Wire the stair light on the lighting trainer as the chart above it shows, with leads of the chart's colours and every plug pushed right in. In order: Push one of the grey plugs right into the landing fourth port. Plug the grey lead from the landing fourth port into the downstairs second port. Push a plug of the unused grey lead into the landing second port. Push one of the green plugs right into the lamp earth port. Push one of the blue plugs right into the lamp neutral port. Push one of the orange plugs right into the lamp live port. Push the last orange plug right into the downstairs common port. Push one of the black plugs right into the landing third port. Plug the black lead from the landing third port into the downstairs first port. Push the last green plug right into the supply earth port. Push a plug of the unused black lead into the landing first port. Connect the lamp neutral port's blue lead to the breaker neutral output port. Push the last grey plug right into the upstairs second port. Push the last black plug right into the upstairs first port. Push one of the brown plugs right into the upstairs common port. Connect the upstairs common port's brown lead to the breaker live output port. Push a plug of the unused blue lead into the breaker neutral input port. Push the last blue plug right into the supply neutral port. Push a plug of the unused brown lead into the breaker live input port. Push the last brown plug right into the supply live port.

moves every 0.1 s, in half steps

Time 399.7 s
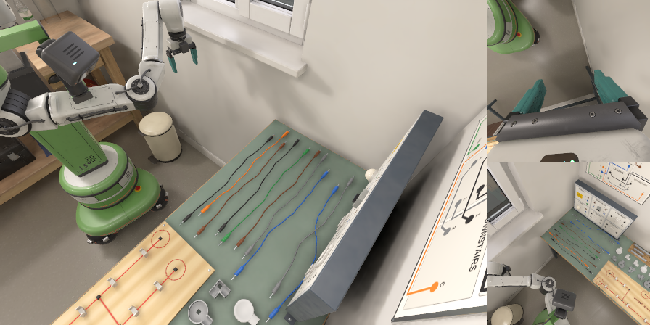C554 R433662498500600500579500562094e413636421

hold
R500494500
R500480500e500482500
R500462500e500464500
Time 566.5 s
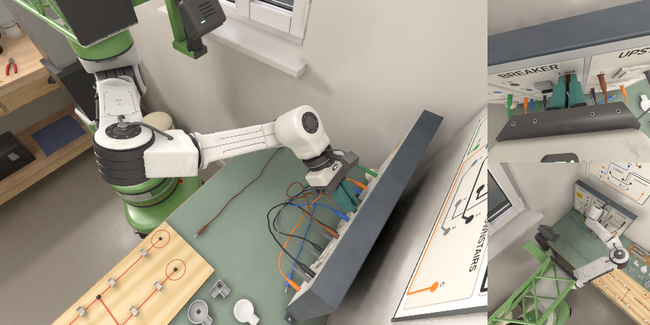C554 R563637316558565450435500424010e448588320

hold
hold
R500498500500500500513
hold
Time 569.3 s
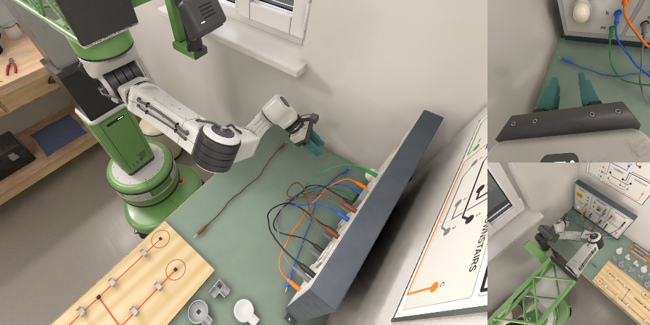C554 R572685397573564477470499405038e484615344

R595584501502478499500
R585568480500480500500
R570546465500484500500
R549524462502490499500
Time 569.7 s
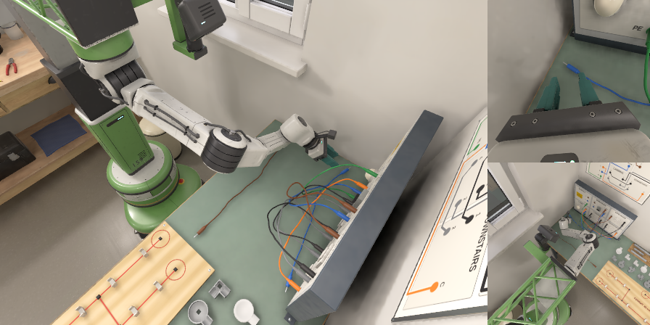C554 R589698393575564486482499402038e487624350

R530512470502494499500
R516504481
hold
R502500499
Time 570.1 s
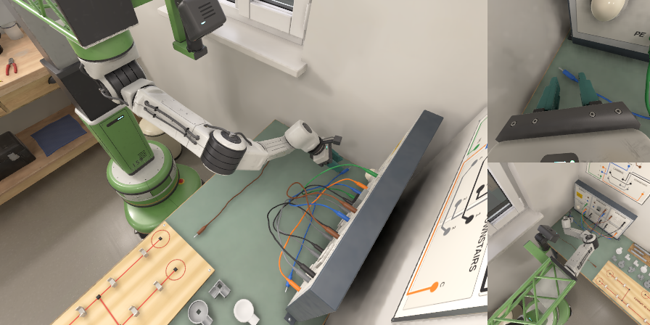C554 R592700390576564488484500401038e487626350

hold
hold
R503500497
R520510496
R536522496
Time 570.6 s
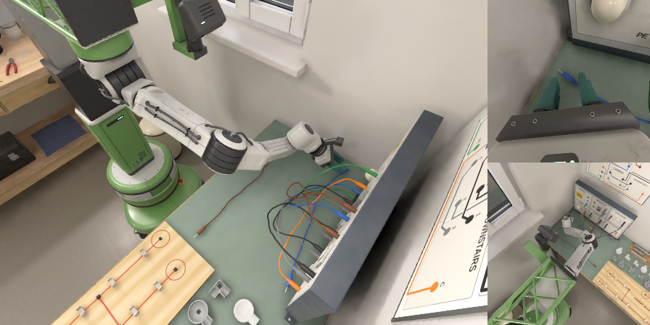C554 R595701389576564488484500401038e487627351

R540528495
R535528494500498500500
R520524496
R509516498
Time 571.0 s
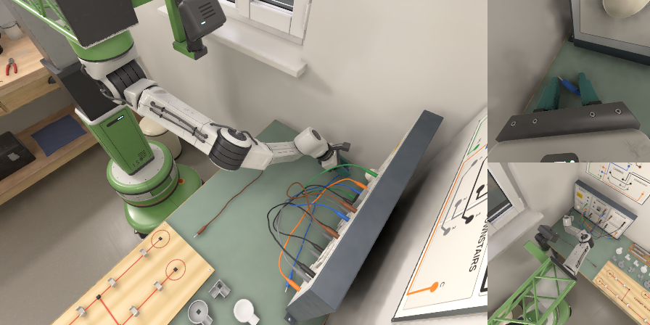C554 R601707388576564488485500401038e490632357

R502508499
hold
hold
R498500501500500500462
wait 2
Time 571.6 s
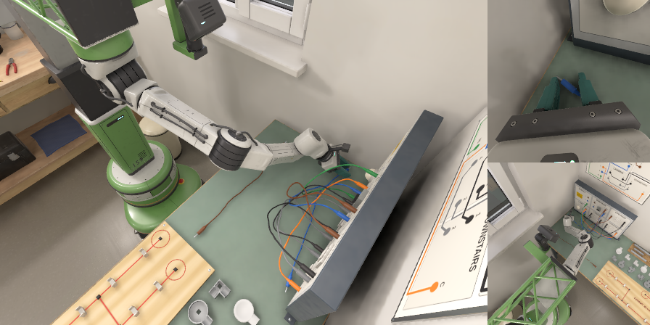C554 R601708388576564488484500401036e490633357

hold
hold
hold
hold
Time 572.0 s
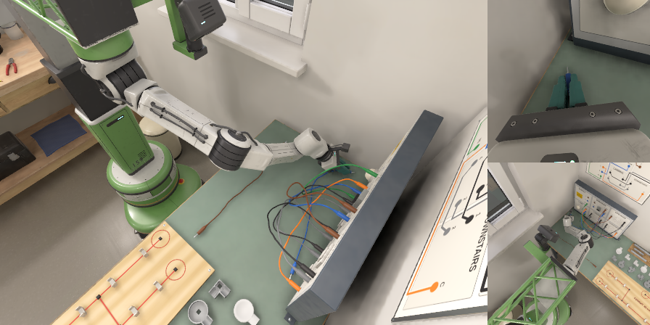C554 R601708388576564488485500401010e490633357

hold
hold
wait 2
Re492528499
R501502502e480548498
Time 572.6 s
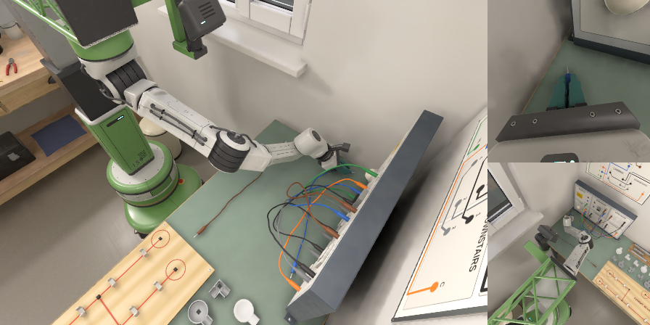C554 R601708388576564488485500401010e489635357

Re479556500
Re479554502
Re480554507
Re479554512
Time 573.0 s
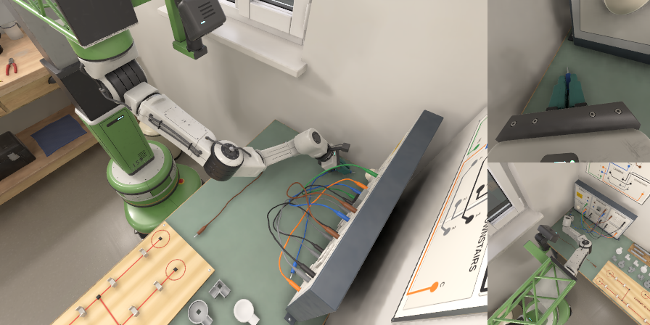C554 R601708388576564488485500401010e484646357

Re479552515
Re480552520
Re482550523
Re484548527
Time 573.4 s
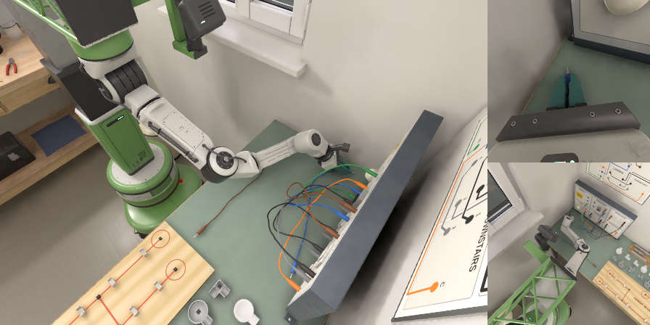C554 R601708388576564488485500401010e480656361

Re483546530
R501500502e486544533
Re487540534
Re487538537
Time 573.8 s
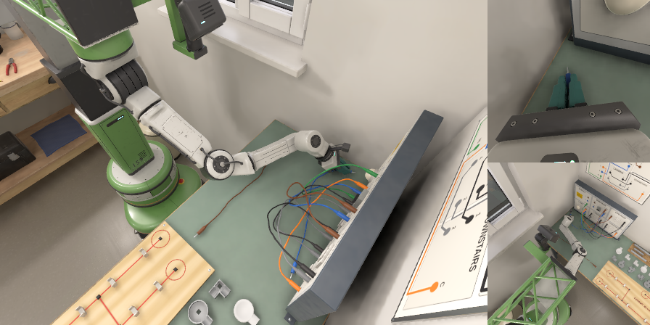C554 R601708388576564488485500401010e477665367

R500500500e488534539
Re488532539
Re491528539
Re492526541
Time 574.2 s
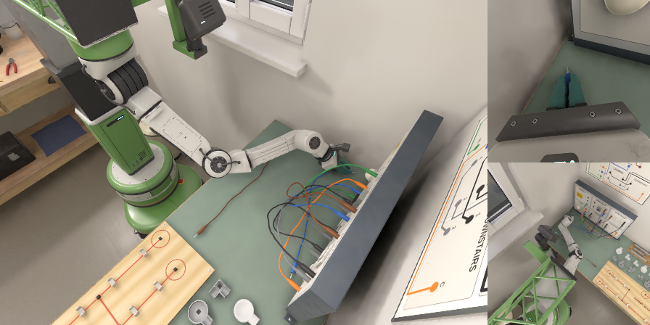C554 R601708388576564488485500401010e474672375

Re494522539
Re495518541
Re497516539
Re497514539
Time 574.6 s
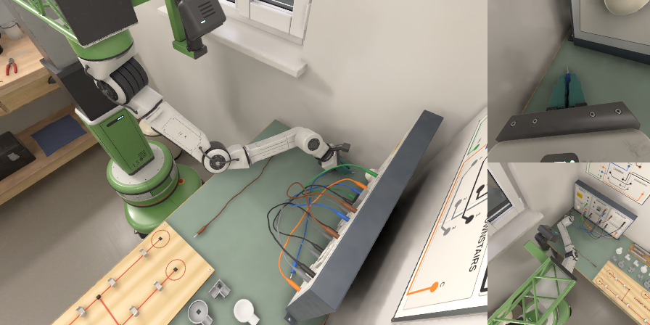C554 R601708388576564488485500401010e473676383

Re498512538
Re498510538
R497496503e497508531
R491484508e495508512
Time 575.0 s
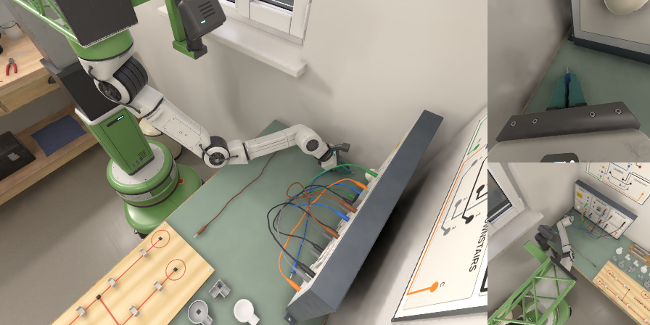C554 R600707389576564488485500401010e472679391

R480464517
R458440528500504500500
R437420540500506500500
R419408547500508500500
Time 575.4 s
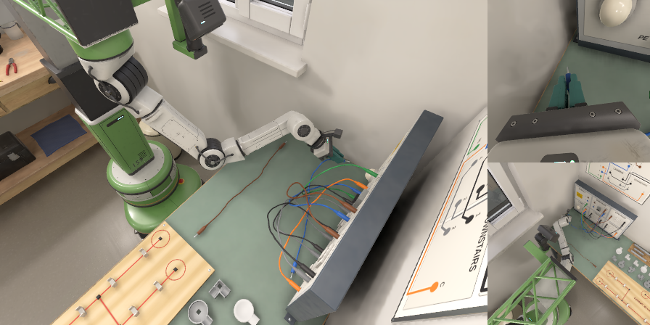C554 R590694395576564486482500402010e468683392

R411404549500510500500
R408404549500510500500
R407406547498512501500
R405406549500512503500
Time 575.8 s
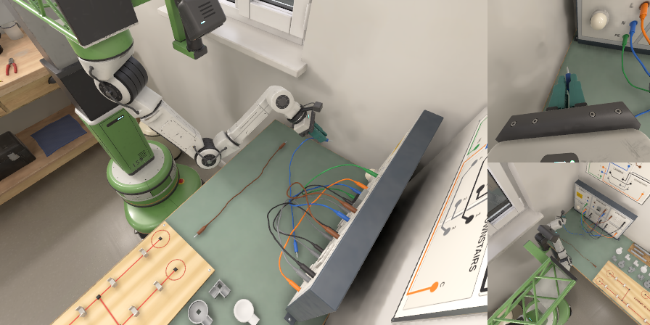C554 R570674405574564480474500403010e463687396

R403406550501512502500
R404404547500512500500e517492538
R411412544500512500500e522486542
R435436534
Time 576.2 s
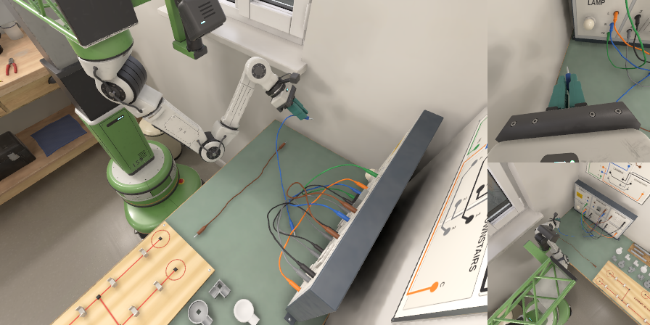C554 R551655415573564475467501406010e465685403

R458456522498506501500
R469466516498506501500e511490535
R470464517500504500500e500494571
R469466519500504500500e489496596
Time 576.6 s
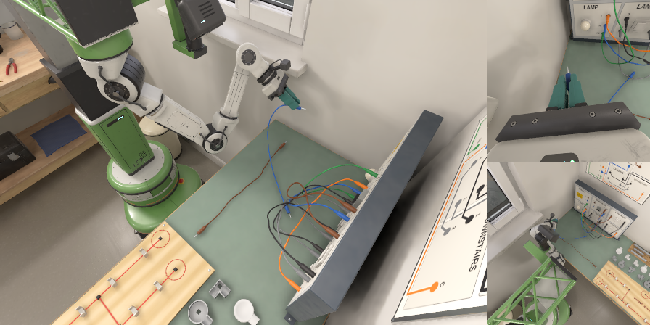C554 R545649418572564473465500406010e467683411

R467468517500506500500e485492604
R463460515500506500500e485484609
R458454515499508498500e485474609
R455452517497508500500e486466601
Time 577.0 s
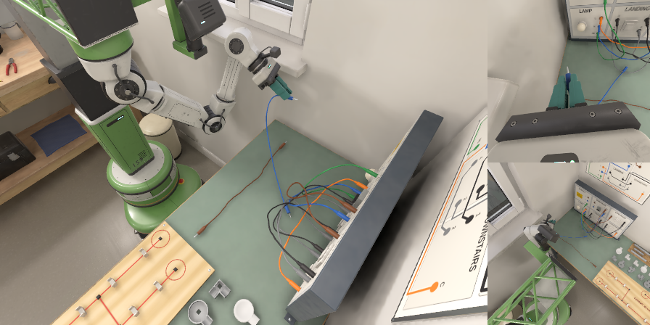C554 R536640422571564470460501408010e464680434

R462452511498510501500e491460589
R492454475500516500500e514454557
R530462436500520500500e540456516
R560488407500518500500e549472477
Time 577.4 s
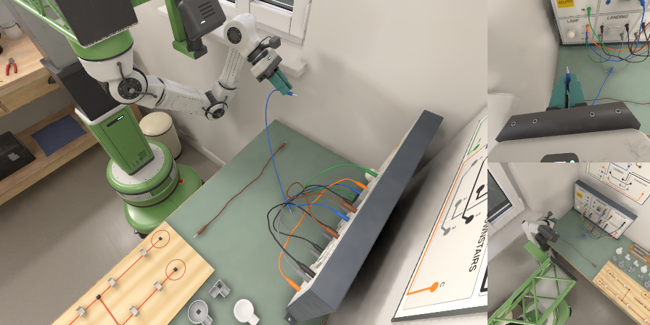C554 R537631414566565462450500413010e467671446

R577512396500514500500e542490454
R578528387499512498500e533502443
R570530381499512498500e531506432
R559532374499510498500e529506431
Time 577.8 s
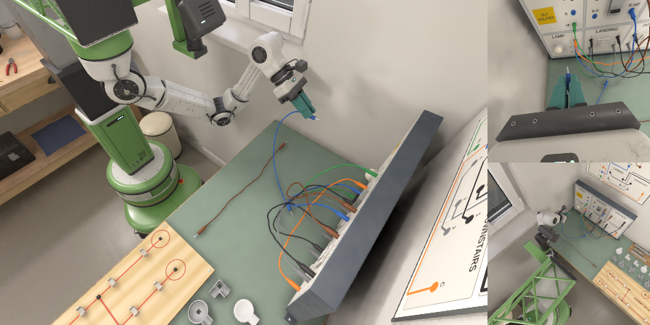C554 R553637390562565456442499418010e475670434

R551534371500510497500e524502435
R548534371500508497500e522500439
R546534372499508498500e522494439
R549532378500508500500e525488442
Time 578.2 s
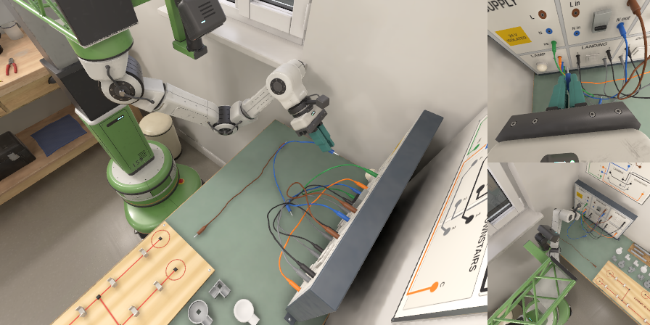C554 R563645363559565452437500422010e481669422

R553528390499506498500e525486434
R554524412499504498500e520490434
R550518435
R537510461
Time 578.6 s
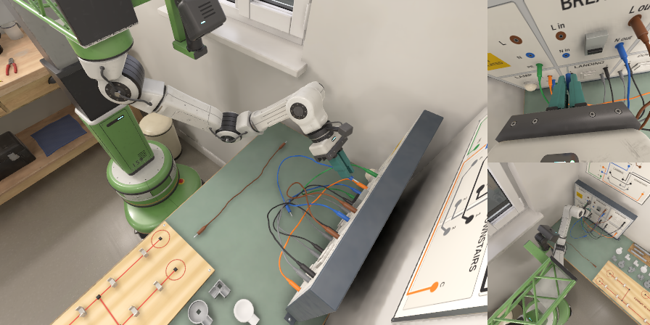C554 R573649345557565450435499424010e486666409

R524504479
R514502491
hold
hold
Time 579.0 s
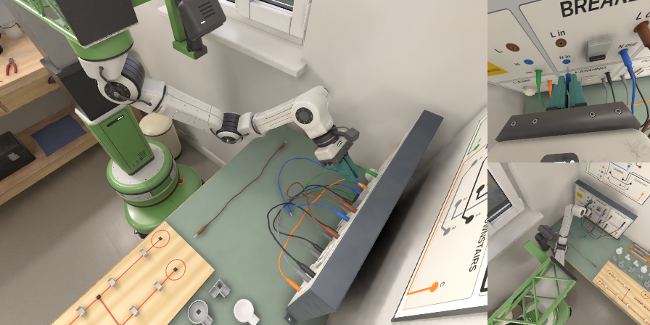C554 R576650343558564450435500424010e487664407

hold
hold
R506498495
R512498490
R515498487
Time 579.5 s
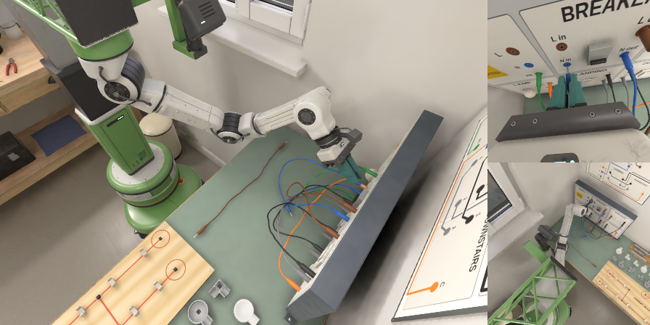C554 R578650342558564450435500424010e487664406

R515500487
R517500483
R519498482
R521498482
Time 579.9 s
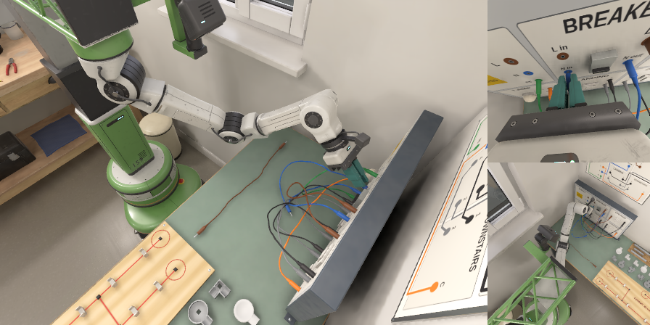C554 R581650339557565450435500424010e489661404

R521498482
R520498483
R514498488
R508498494
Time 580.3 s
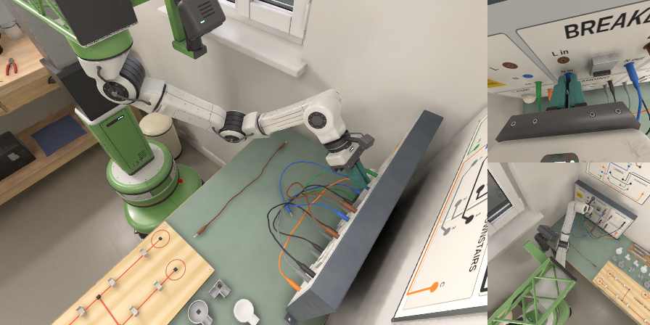C554 R582650338556566451435499424010e491659403

R503498497
R500498500
R498498501
hold
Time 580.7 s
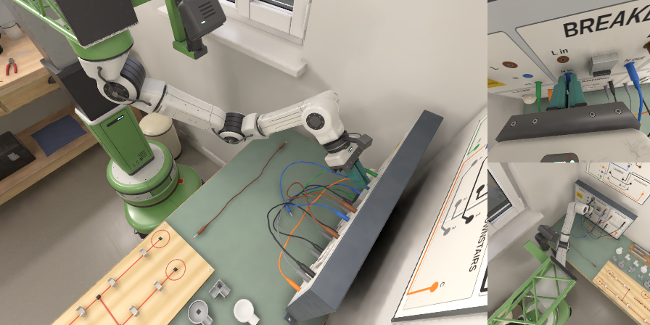C554 R582650338558565450435500424010e490660403

hold
R498498501499500498513
hold
hold
R498496501
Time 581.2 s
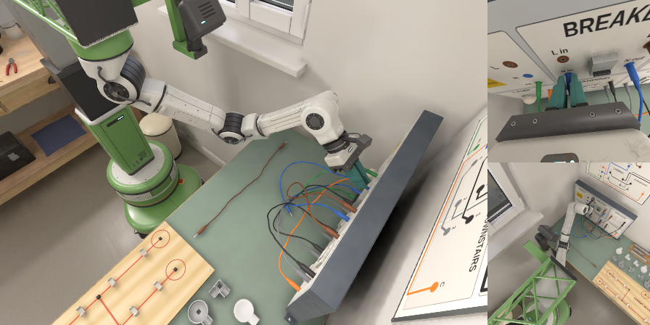C554 R582650338558564450435500424012e490661403

hold
hold
R497498500
R489488509e502498512
R476476521
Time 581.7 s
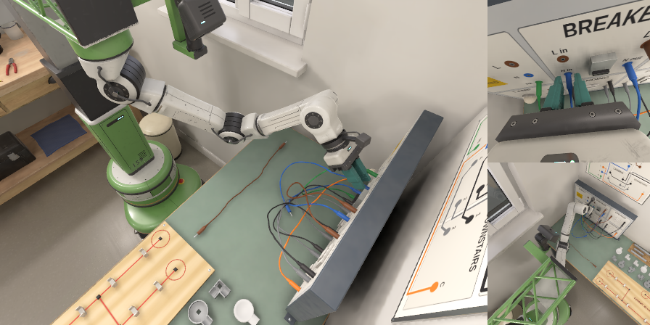C554 R581649339558564450435500424023e489661404

R454456541
R436446554
R431450561e490510537
R437466553e490510535
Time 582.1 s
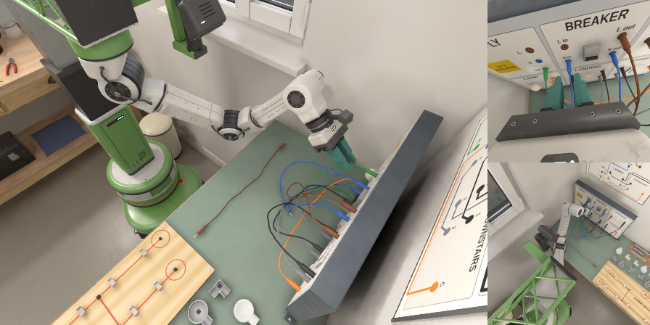C554 R569639349559564450435500424023e488663410

R454480539
R472490523
R488496510
hold
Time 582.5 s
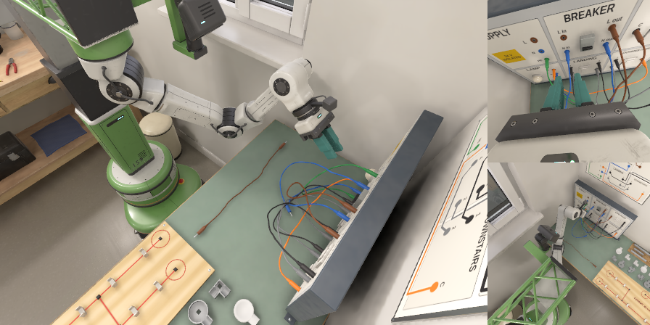C554 R562636355558564450435500424023e486665414

hold
hold
R500496500502500499500
R503488500502500496500
R506474500501500492500e504494489
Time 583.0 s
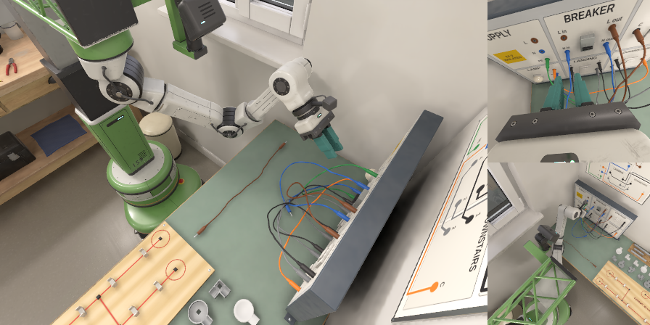C554 R562636355559564450435501424023e486664414

R507462499501500489500e506494479
R507452499501500486500e509492474
R508442501500498482500e510490468
R510432502499498480500e510488463
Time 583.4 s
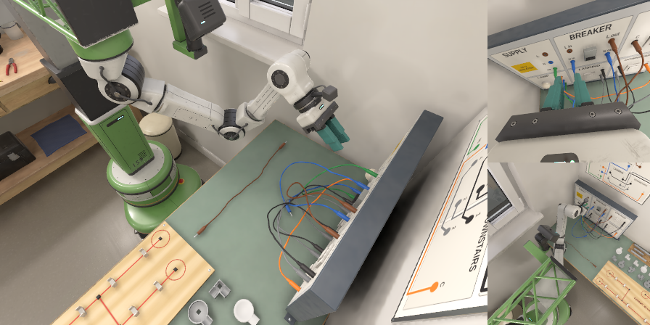C554 R564626355566557451436508424023e488662408

R510426505500496479500e511486454
R509422508499494477500e510486447
R507420512499492477500e508486444
R505422519498492479500e505484438
